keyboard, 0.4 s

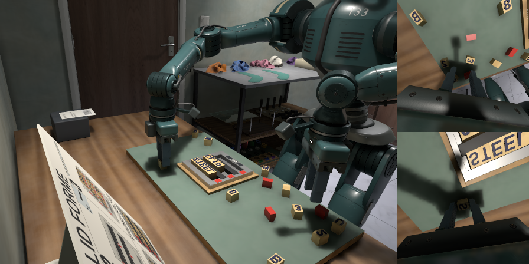R -84 374 696, 1 100 1, 40 1 -91, 32. L 244 319 479, 0 100 0, 8 0 100, 32. Base. Camera 423, 1 39 92, 100 -4 0

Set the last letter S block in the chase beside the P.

R> x18
